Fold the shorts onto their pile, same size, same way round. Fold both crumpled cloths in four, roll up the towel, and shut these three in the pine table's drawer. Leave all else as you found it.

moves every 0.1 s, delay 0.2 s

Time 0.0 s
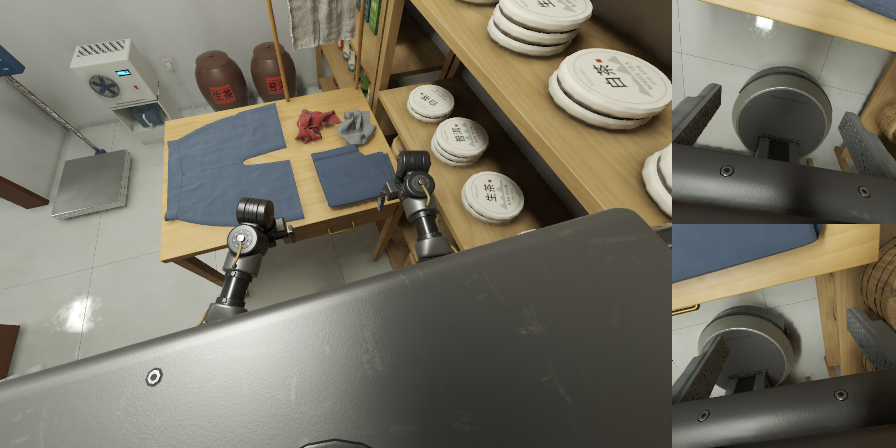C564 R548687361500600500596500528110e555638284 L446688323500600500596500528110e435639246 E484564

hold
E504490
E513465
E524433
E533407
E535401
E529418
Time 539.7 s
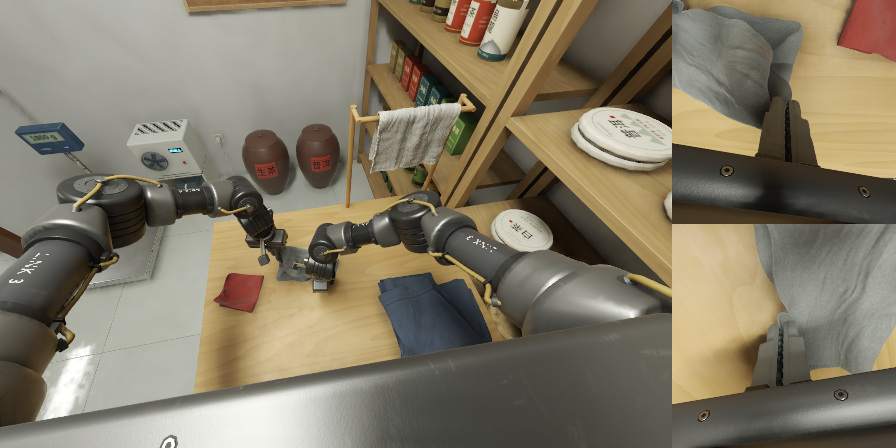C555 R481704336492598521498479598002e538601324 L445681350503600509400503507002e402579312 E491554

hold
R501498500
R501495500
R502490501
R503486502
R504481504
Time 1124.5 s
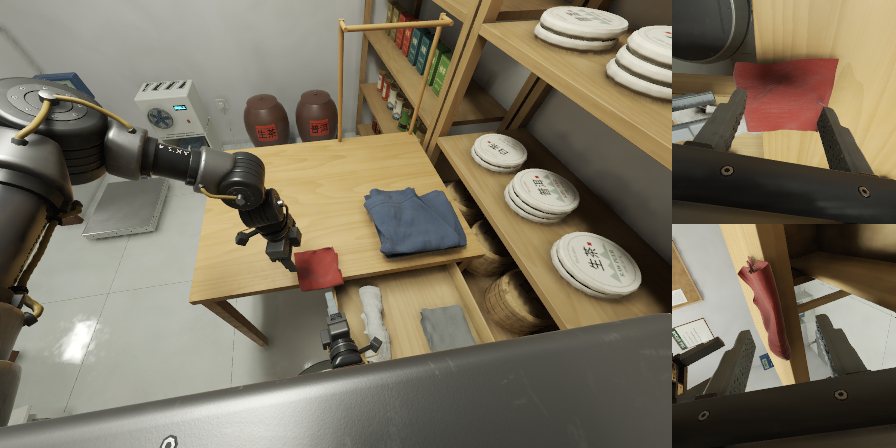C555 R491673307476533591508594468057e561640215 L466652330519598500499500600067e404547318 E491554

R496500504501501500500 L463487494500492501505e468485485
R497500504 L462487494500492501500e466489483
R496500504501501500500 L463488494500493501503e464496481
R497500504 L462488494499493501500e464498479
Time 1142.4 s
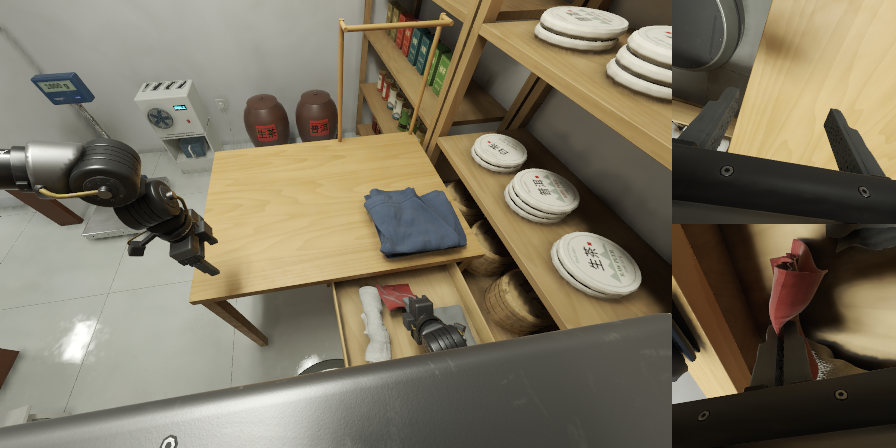C555 R549686311490573568510569428003e610628228 L419639323513599505468500595081e364538293 E491554

R503502494497500500500
R503503494496500500500
R503503494496500500500
R503503494497500499500
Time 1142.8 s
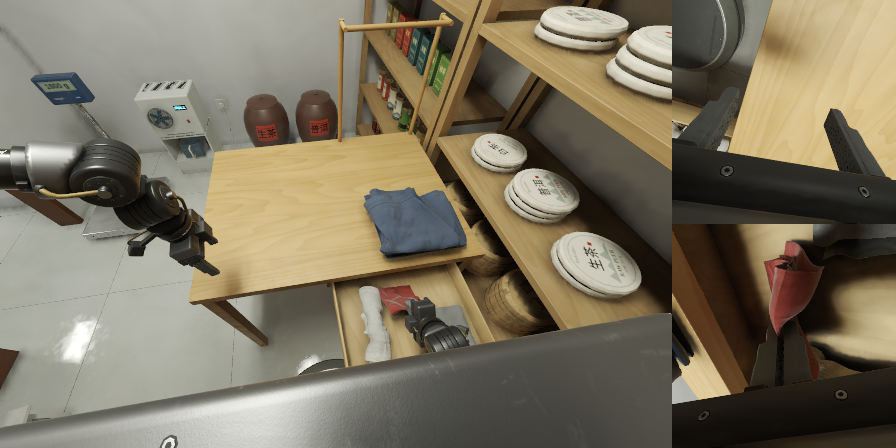C555 R550687308490576565511565425003e611627228 L419639323513599505468500595081e364538293 E491554

R503503494497500499500
R503503494497500499500
R502503494496500500500
R502504494496500500500
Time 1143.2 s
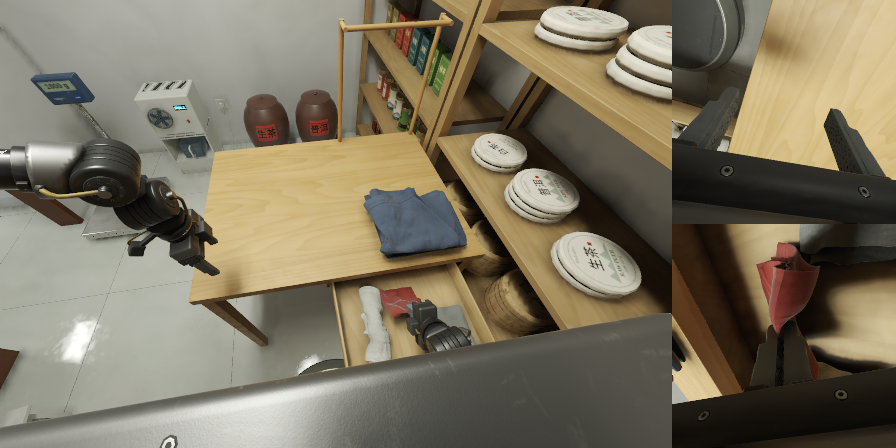C555 R551688306491578562512563423003e612627228 L419639323513599505468500595081e364538293 E491554

R502505494496500500500
R502505494496499499500
R502505494496500499500
R501505494497500499500
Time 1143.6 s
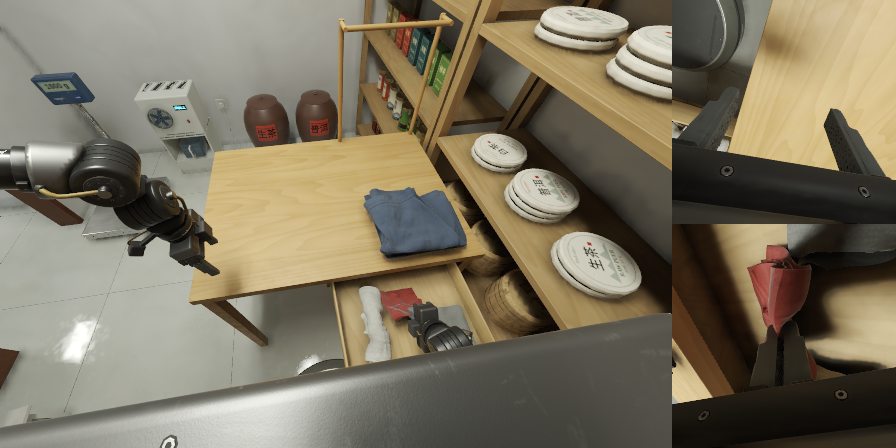C555 R552690304491581558512558420003e614625228 L419639323513599505468500595081e364538293 E491554

R501505495497500500500e504498505
R501505495497500500500e506497506
R502505495496500500500
R502505495496500499500
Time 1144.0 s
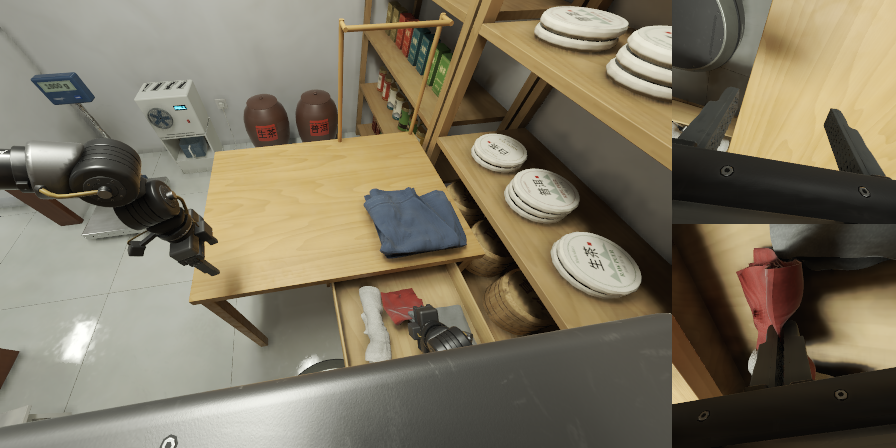C555 R552691302492583555513555418003e614625229 L419639323513599505468500595081e364538293 E491554

R501505495496500499500
R501505495496500500500
R500506495496500500500
R501506495496500500500
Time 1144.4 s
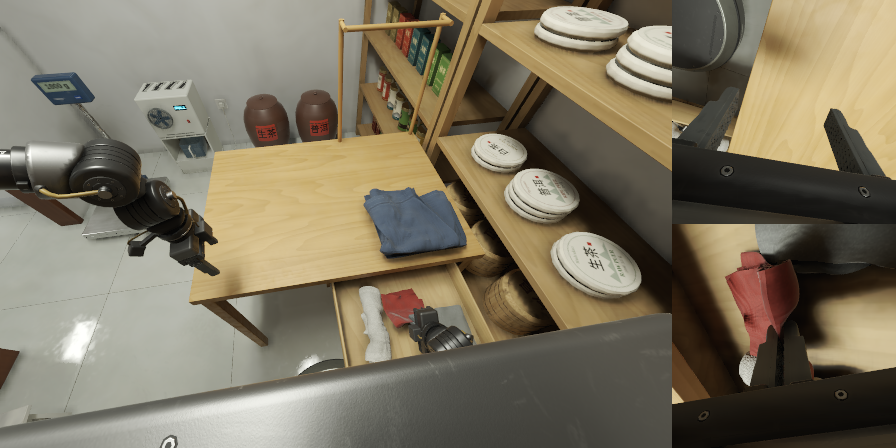C555 R553694300493586550513551415003e616624231 L419639323513599505468500595081e364538293 E491554

R501506495496500499500
R502506495496500499500
R501505496496500499500
R501505496
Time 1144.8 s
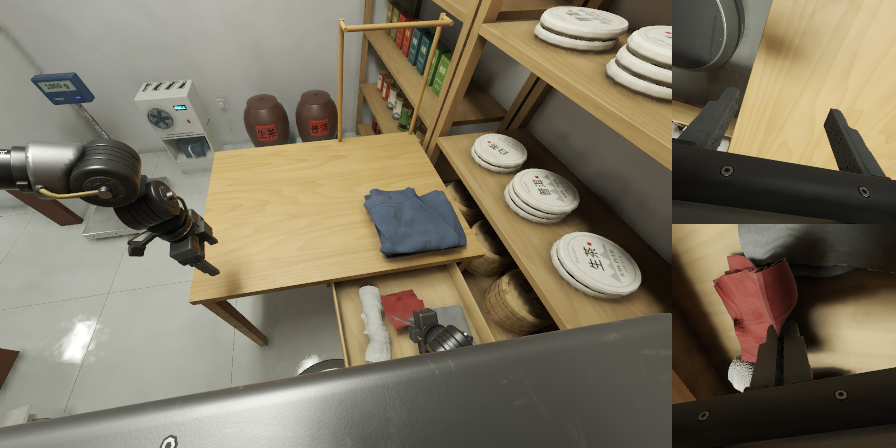C555 R553696298493588546513547413003e617624232 L419639323513599505468500595081e364538293 E491554

R500504497497500500500
R500503497
R500501499
hold
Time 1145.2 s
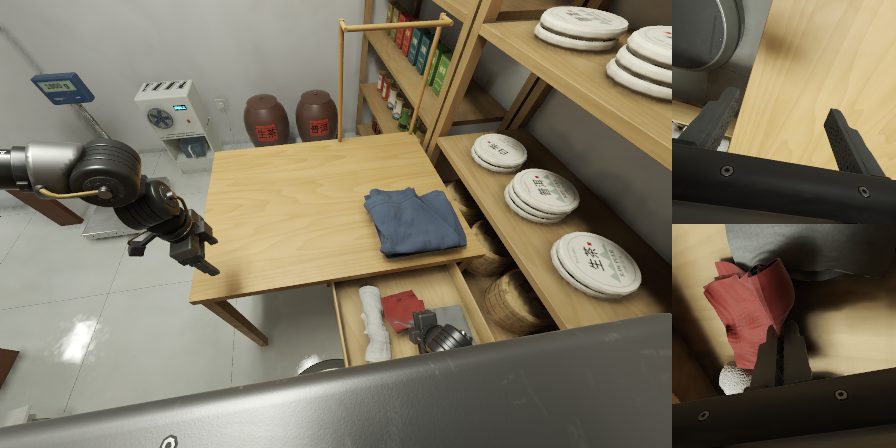C555 R554698297494590542513543411003e617624233 L419639323513599505468500595081e364538293 E491554

hold
hold
R500500500500500500510
R500500499500500500505
R500500498499500500513
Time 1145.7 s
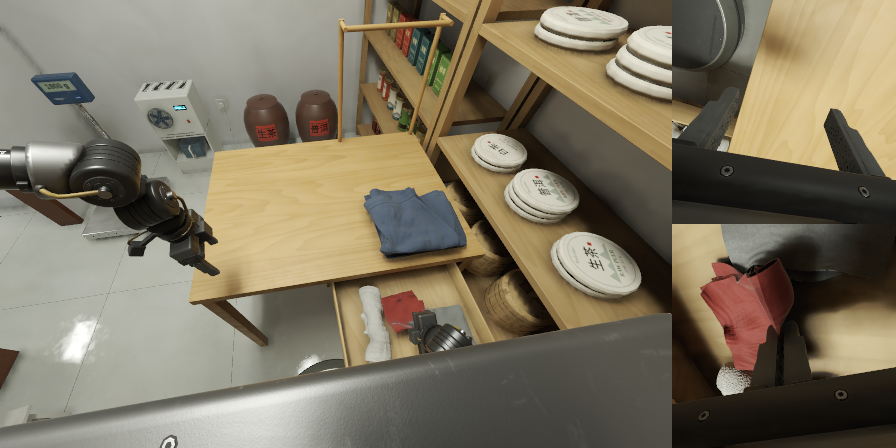C555 R554698297493591542513542410003e617624233 L419639323513599505468500595081e364538293 E491554

R499499497
R500498498499500499523
R500498497
R500497497499500500524
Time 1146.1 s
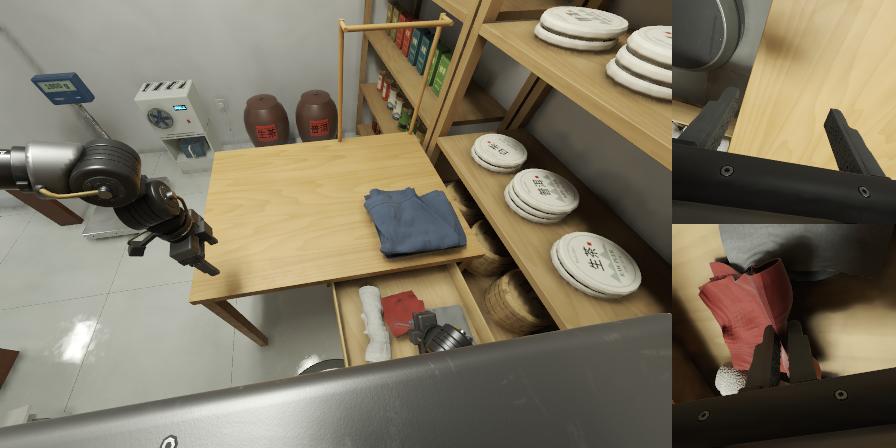C555 R554698296494591541513542410024e617624233 L419639323513599505468500595081e364538293 E491554

R500497497
R501496498500500500506
R500497497
hold
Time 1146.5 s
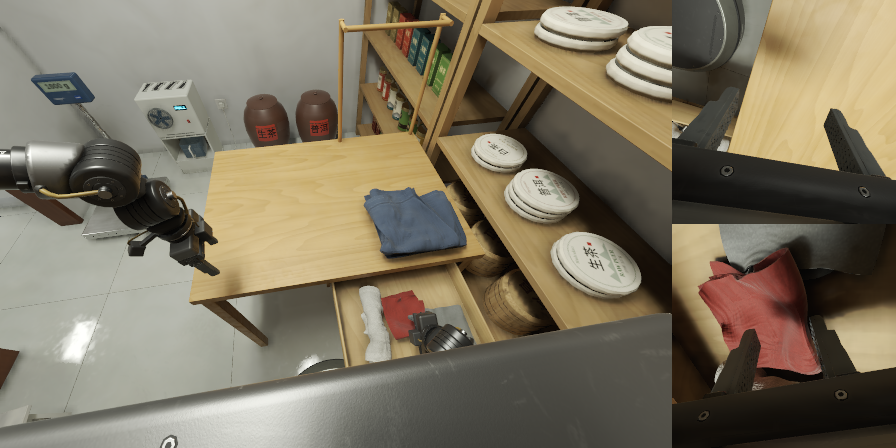C555 R554697295494591540514541410053e618623233 L419639323513599505468500595081e364538293 E491554

R500499499
hold
hold
R500496500
R500491498501500500500
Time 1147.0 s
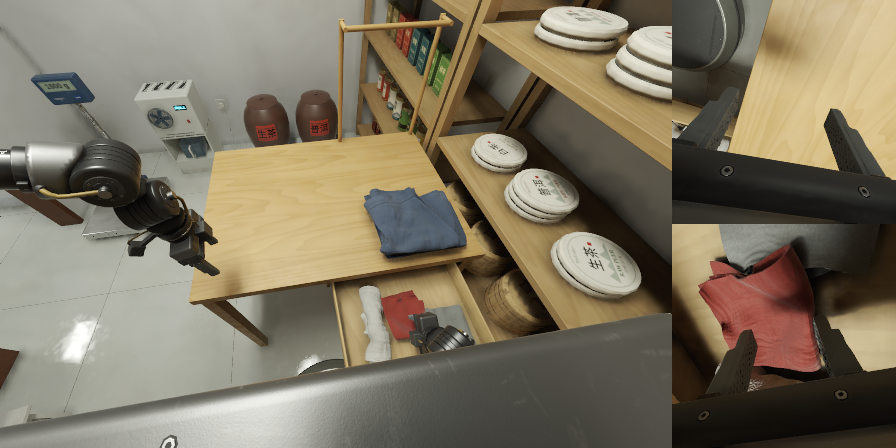C555 R554696295494591540514541410053e618623232 L419639323513599505468500595081e364538293 E491554

R500485497503499500500
R500480494505500501497
R501473492507500501500
R501469489510500501500
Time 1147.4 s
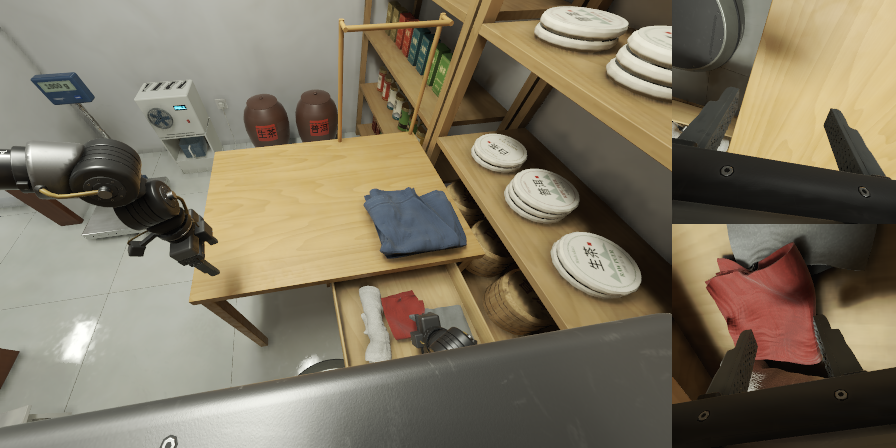C555 R554692294493590542514543411053e618623230 L419639323513599505468500595081e364538293 E491554

R502467486512500501495
R502468483513500501490
R502475479513501502500e497484461
R502483476512501501495e503481468
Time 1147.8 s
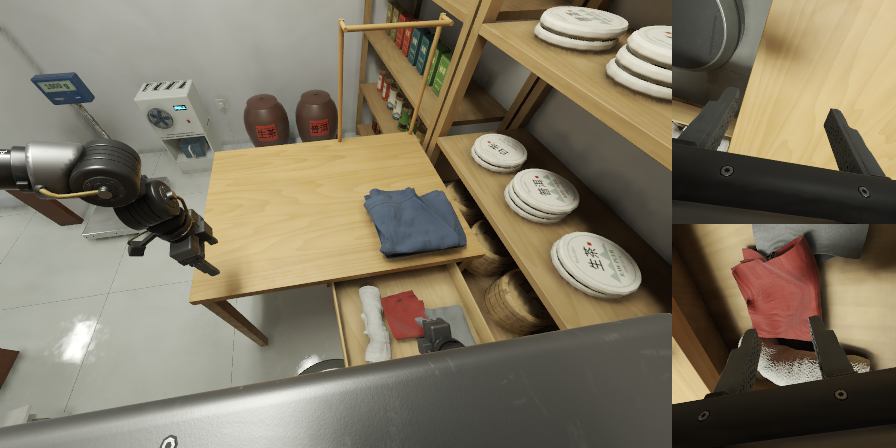C555 R554680289491584553513554417041e615622218 L419639323513599505468500595081e364538293 E491554

R503490471511500501500e506477471
R504492468511500501495
R504495465510500502500
R504496464510500502497
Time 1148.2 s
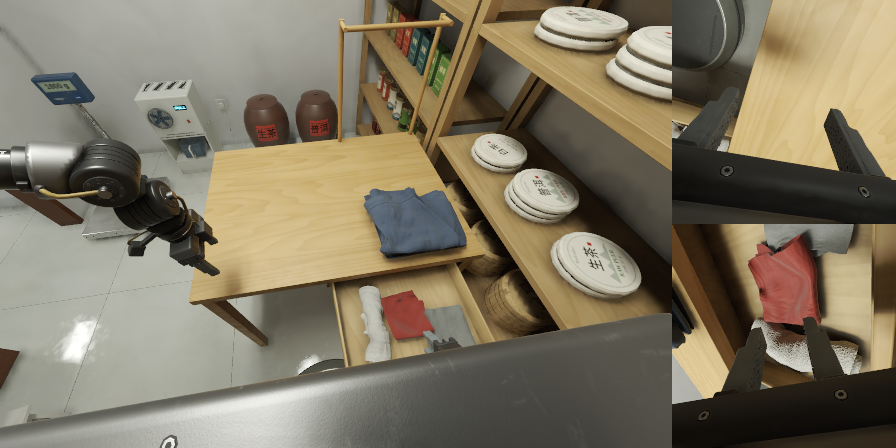C555 R555674280490575565512566426031e615615205 L419639323513599505468500595081e364538293 E491554

R505499464509500502500
R506502464508500501497
R506507465507500501500
R504511467507500501500
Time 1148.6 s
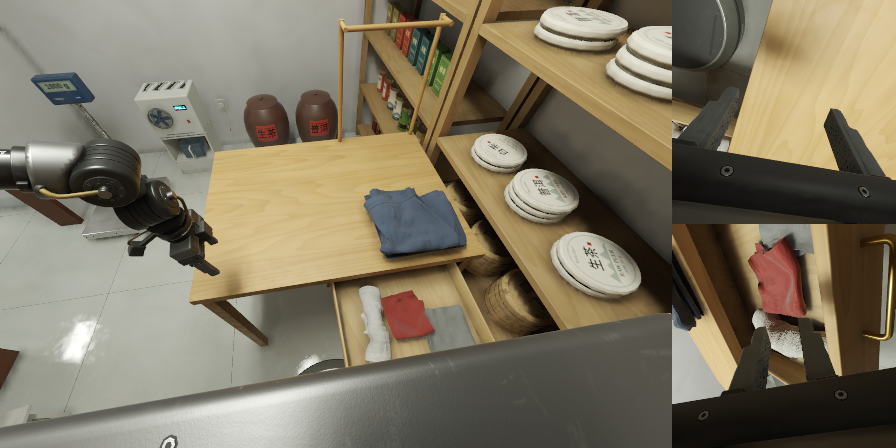C555 R557673266488566574510575435024e618605196 L419639323513599505468500595081e364538294 E491554

R503515475506500501500
R502519483505500501500
R502525490504500500500
R501530493503500500500
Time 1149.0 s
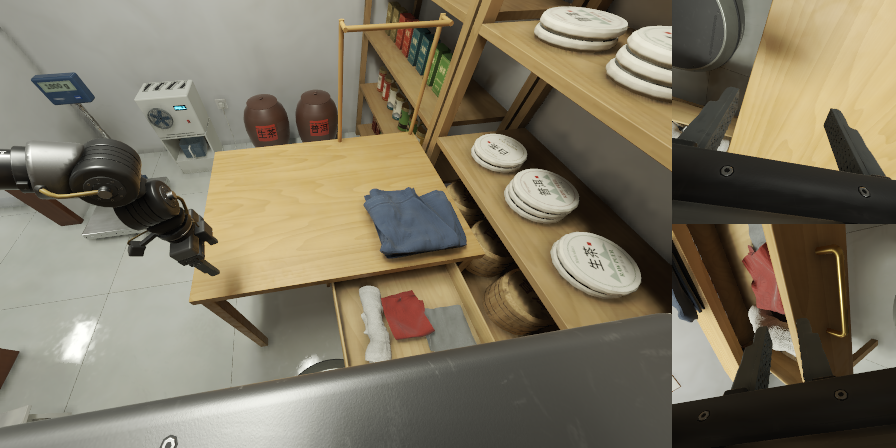C554 R559678254487559580509581442025e616601190 L419639323513599505468500595081e364538294 E491554

R501531496502500500500e486517503
R501529497502500500500e487516504
R501523499e489514504
R500517499
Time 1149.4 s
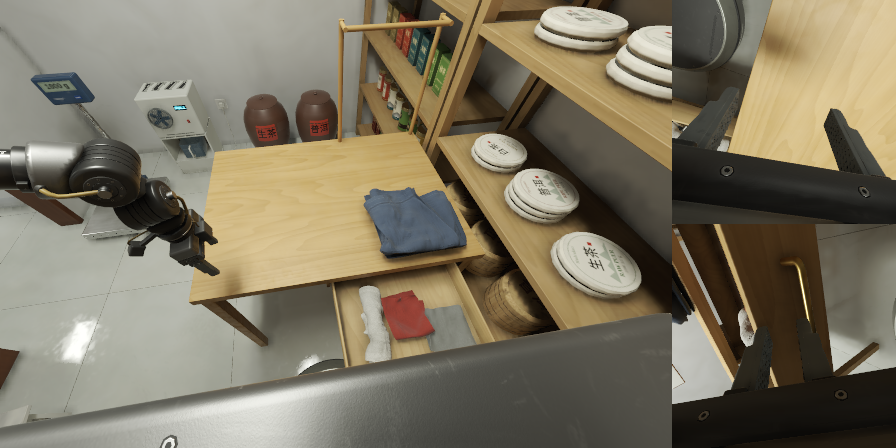C555 R559688252487556582509583445025e612605190 L419639323513599505468500595081e364538294 E491554

R500509500
hold
hold
hold
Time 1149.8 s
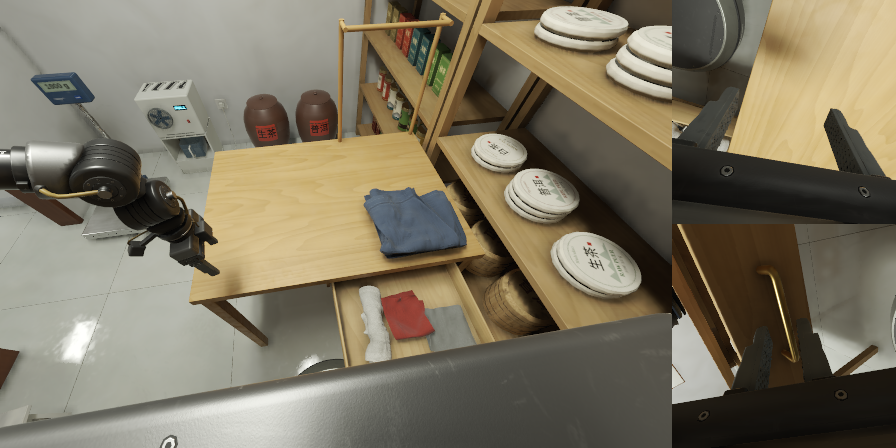C555 R559694252487555583509584446025e609609191 L419639323513599505468500595081e364538293 E491554

R500501501
R500502502
R500503504
R499503504
R499504505
R499504505
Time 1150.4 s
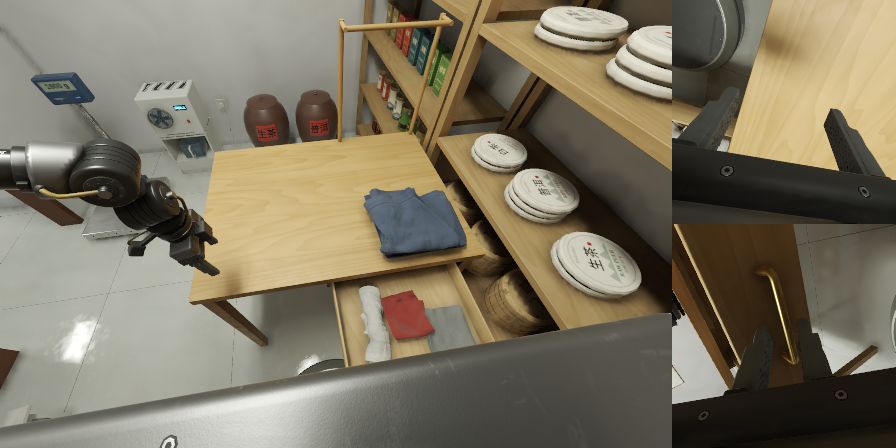C555 R559695253487555583509583446025e608610191 L419639323513599505468500595081e364538293 E491554

R499504506
R499504505
R499504505501501500500
R499504505
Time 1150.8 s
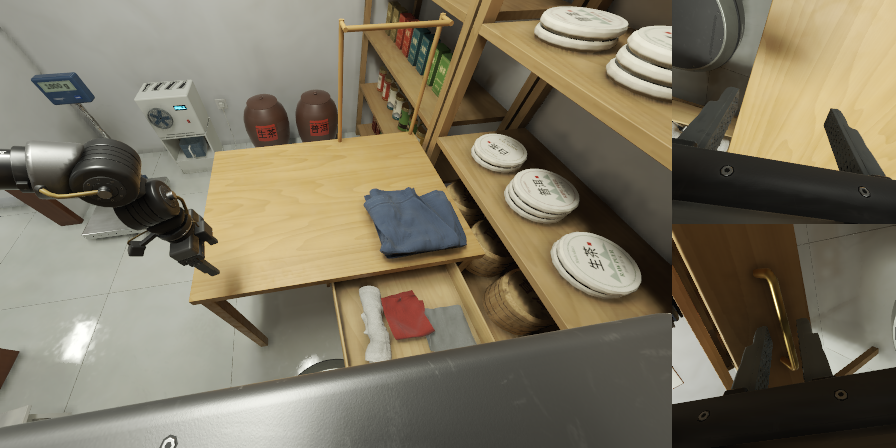C555 R559696255487555583509583446025e608611192 L419639323513599505468500595081e364538293 E491554

R499503505
R500504505
R500504505
R499504505
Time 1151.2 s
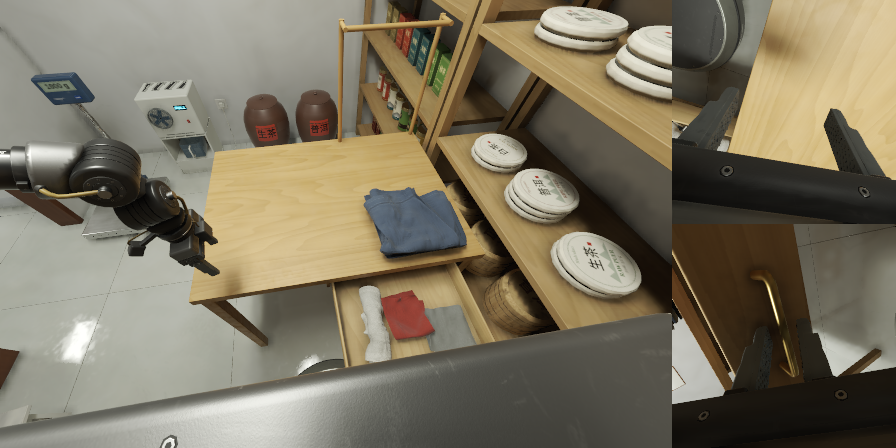C555 R558697257488554583509584446025e606613193 L419639323513599505468500595081e364538294 E491554

R499502503
hold
hold
R500500500500500500475
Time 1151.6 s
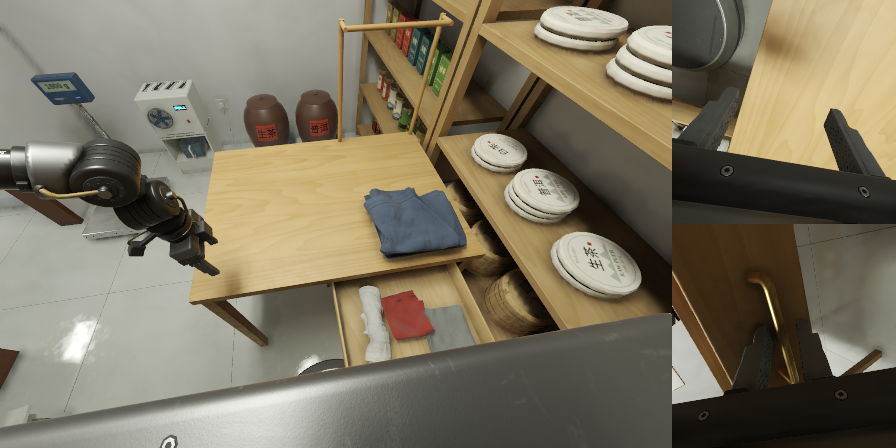C555 R558699258488554583509584446025e606614194 L419639323513599505468500595081e364538293 E491554

hold
hold
hold
R500500500
